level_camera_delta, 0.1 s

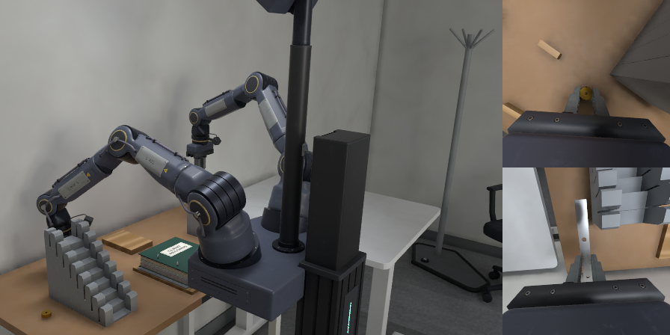R -180 550 1863, 0 100 0, -56 0 -83, 17. L -512 729 1374, 24 97 -1, -8 0 -100, 22. Base. Camera 746, 1 27 96, 100 -4 0

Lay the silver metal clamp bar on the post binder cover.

R490466466500500500483 L500501500500500500478 B500500500
